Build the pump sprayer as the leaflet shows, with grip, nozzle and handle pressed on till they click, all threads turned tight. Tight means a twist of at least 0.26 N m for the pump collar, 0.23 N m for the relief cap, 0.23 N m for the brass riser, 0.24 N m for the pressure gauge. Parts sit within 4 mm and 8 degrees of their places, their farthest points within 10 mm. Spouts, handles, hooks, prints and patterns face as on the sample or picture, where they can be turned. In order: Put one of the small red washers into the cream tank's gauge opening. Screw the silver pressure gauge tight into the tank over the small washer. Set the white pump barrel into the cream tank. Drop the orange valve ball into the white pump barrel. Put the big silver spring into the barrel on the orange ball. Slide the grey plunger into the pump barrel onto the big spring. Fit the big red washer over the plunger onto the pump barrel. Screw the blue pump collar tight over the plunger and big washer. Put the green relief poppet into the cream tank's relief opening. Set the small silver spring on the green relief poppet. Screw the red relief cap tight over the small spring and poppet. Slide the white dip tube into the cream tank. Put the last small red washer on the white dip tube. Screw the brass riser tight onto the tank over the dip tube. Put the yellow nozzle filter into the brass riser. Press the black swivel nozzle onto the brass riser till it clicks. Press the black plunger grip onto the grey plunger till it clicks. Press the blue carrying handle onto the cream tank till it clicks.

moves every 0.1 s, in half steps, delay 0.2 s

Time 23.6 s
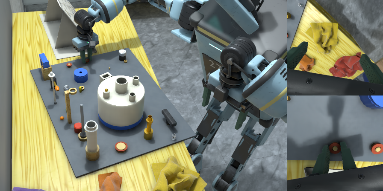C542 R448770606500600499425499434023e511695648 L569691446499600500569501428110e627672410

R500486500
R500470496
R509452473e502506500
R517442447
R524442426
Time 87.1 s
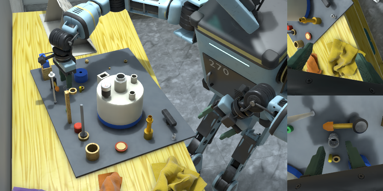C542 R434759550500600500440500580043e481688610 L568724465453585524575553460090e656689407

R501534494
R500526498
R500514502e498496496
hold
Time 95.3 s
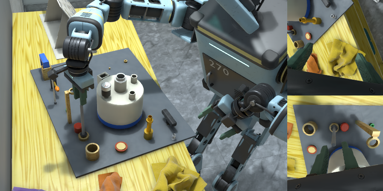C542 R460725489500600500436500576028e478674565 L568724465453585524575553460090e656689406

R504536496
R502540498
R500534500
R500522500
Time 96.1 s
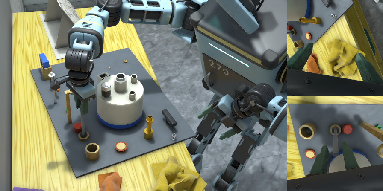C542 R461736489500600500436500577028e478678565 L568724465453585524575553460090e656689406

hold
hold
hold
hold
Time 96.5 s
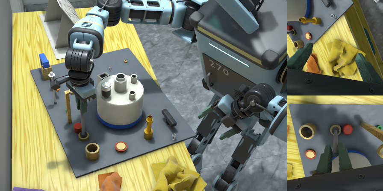C542 R461736489500600499436501577010e477678565 L568724465453585524575553460090e656689406

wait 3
R500482500
R500460500
R502438500
R502422500
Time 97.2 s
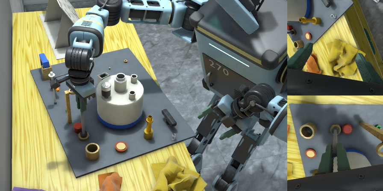C542 R461733489500600499436501577009e477678565 L568724465453585524575553460090e656689406

R504406502
R507398507e510450499
R513394513e514446505
R518394520
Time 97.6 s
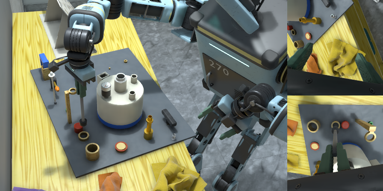C542 R461715489500600499436501576009e479671565 L568724465453585524575553460090e656689406

R527404531502502500500
R534408540
R547422551e513452548 L500500500
R558436562e514454562
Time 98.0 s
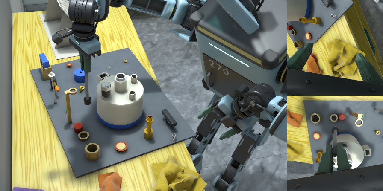C542 R466692495499600499436500577009e481660568 L568724465453585524575553460090e656689406

R565456571
R569474577
R569486577
R567498573
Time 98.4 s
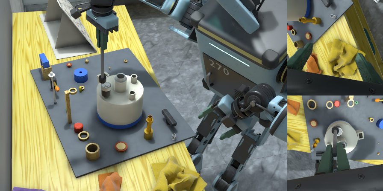C542 R479680509498600499436500577009e484652580 L569724465453585524575553460090e656689407

R547516551
R527526527e501510532
R511522509
R502508502
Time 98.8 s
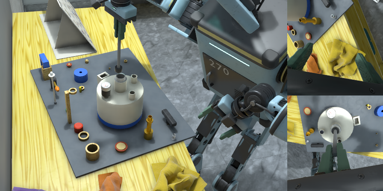C542 R491681523498600499436500577009e484654594 L569724465453585524575553460090e656689407

hold
hold
hold
R500504500
R502508502
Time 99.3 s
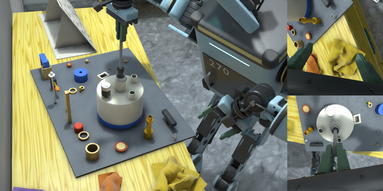C542 R492683523499600500436500577009e484654596 L568724465453585524575553460090e656689407

R502512504
R500512502
R500510500
R500510500
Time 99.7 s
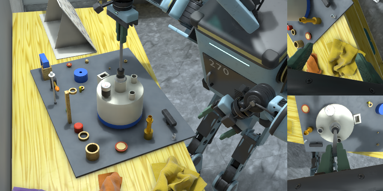C542 R492685524499600499436500577009e484655597 L568724465453585524575553460090e656689407

R500512500
R500512500
R500510500
R500510500
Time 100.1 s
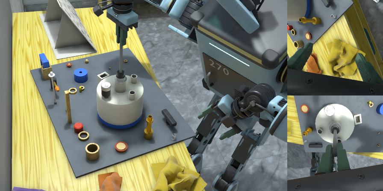C542 R492687524499600500436500577009e483656597 L568724465453585524575553460090e656689407

R500512500
R500514500
R500516500
R500516500
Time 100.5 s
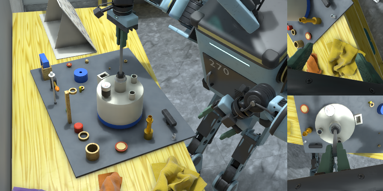C542 R492689524499600499436500577009e483657598 L569724465453585524575553460090e656689407

R498512500
hold
hold
R500506500
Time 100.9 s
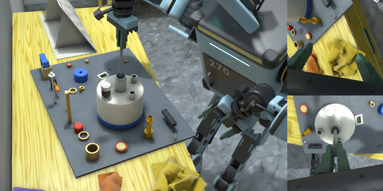C542 R492690524499600499436500577009e483658598 L568724465453585524575553460090e656689407

R500510500
R500526502
R500546502
R500564500
R500578500
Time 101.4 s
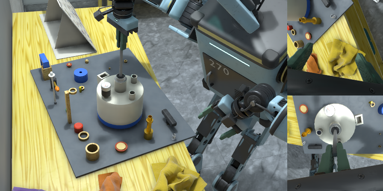C542 R492692524499600499436500577009e483659598 L569724465453585524575553460090e656689407

R500582500e495524512
R500578502
R500562502
R500548502
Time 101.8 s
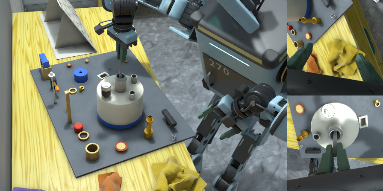C542 R492706524498600499436500577009e481664600 L568724465453585524575553460090e656689407

R500534500
R500526500
hold
hold
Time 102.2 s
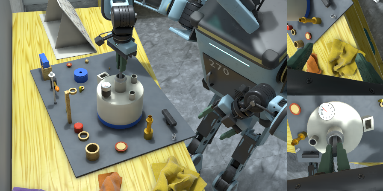C542 R492715524498600499436500577009e481668601 L568724465453585524575553460090e656689407

hold
R500506502
R500502502500500498510
R500500500500500500509
hold
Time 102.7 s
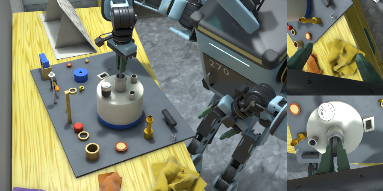C542 R492716524499600499436500577009e481668601 L568724465453585524575553460090e656689407

hold
R500496500
R500484500
R500470500
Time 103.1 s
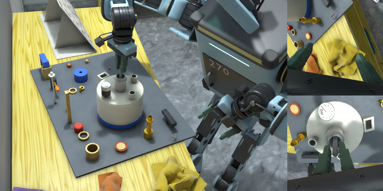C542 R492716524498600499436500577018e481668601 L568724465453585524575553460090e656689407

R500464500
R500468500
R500482500
R500494500
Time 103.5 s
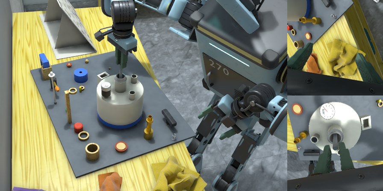C542 R492710524498600499436500577018e481666600 L568724465453585524575553460090e656689407

hold
hold
hold
Re506484503
Re512468503
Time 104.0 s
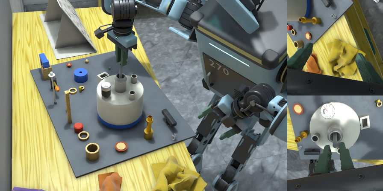C542 R492708524498600499436500577018e481665600 L568724465453585524575553460090e656689407

Re516460506
Re516462506
Re516464504
R500500500500500498500e518462504
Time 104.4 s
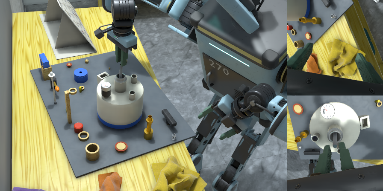C542 R492708524498600499436500577018e483660601 L568724465453585524575553460090e656689407

Re518462502
Re520462500
Re522460498
Re518468498
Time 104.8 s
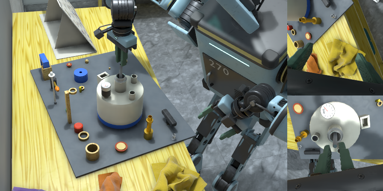C542 R492708524499600499436500577018e487651602 L568724465453585524575553460090e656689407

hold
hold
hold
hold
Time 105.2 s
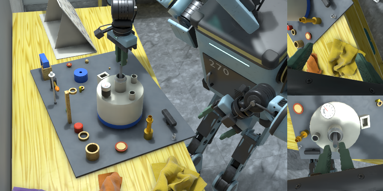C542 R492708524499600500436500577018e491645601 L568724465453585524575553460090e656689407

hold
R501482494e496504498
R502468484500498500500e493506489
R502484456500492500500e482512458
R503510428500486500500e471522427
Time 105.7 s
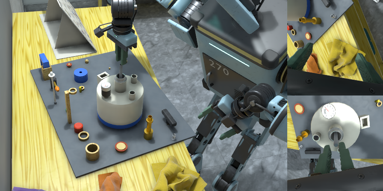C542 R492705523499600499436500577018e490645601 L568724465453585524575553460090e656689407

R504540416500484500500e466536414
R506560418500486500540e474534417
R505568426500486500540
R505570430500486502540
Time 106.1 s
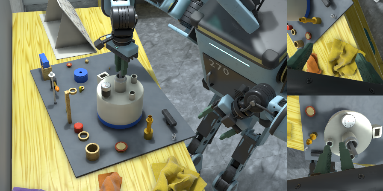C542 R493710508499600500429500570018e485650587 L568724465453585524575553460090e656689407

R505576432498488502528
R502580436498488500500
R502584442500488500500
R501588448500490502500e503538434
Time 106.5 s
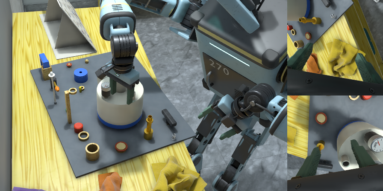C542 R495726492499600500422500563065e482656570 L568724465453585524575553460090e656688407

R502590456498492502500e504536444
R502594462498492500500
R501594472
R500592484500498502500
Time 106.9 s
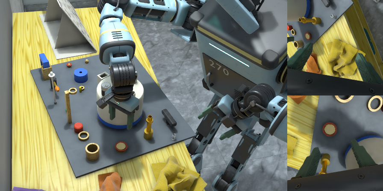C542 R496745481499600500417500556065e483665555 L568724465453585524575553460090e656689406

R499572492500498502500
R500548496
R500524500
hold
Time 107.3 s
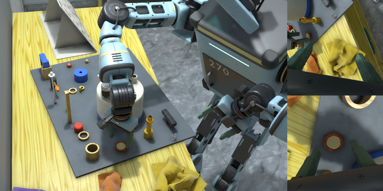C542 R496763477499600500416499555065e483676548 L568724465453585524575553460090e656689407

hold
hold
R502510498
R506520497500498500500
R506524497
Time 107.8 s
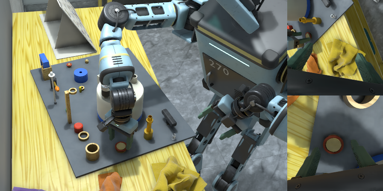C542 R496765478499600500416499555065e483678547 L568724465453585524575553460090e656689407

R502518498
R500510500
hold
R500500500
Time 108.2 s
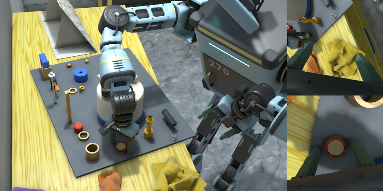C542 R497769477499600500416499554065e483680546 L568724465453585524575553460090e656689407

R500500500500500498477
hold
R500500500500500500500
hold
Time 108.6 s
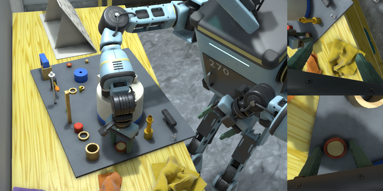C542 R497770477500600500416500554050e483681546 L568724465453585524575553460090e656689407

hold
R500500500500500500494
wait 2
R500482500
R500462502
R500438504e498460518
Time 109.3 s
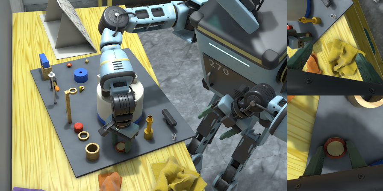C542 R497770477500600500416500554045e483681546 L568724465453585524575553460090e656689407

R499420510e500448520
R498406518
R499406526
R497408534
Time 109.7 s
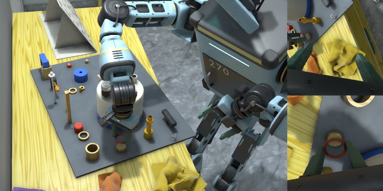C542 R496757478499600499416500554045e483672549 L568724465453585524575553460090e656689407

R496412542
R495416550
R494418556
R494420560e503462573
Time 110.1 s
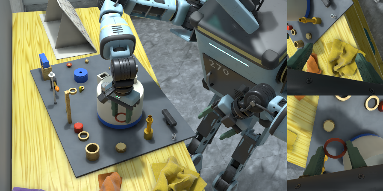C542 R496736486499600499416500554045e482662560 L568724465453585524575553460090e656689407

R494424564
R495428568
R493432572
R492436576
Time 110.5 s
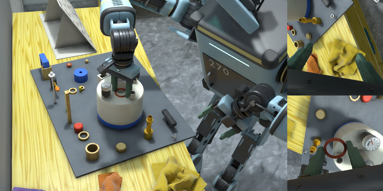C542 R494719499499600499416499554045e483655575 L568724465453585524575553460090e656689407

R492448578500498498500e502516577
R493486572e497534568
R494528560
R497558534
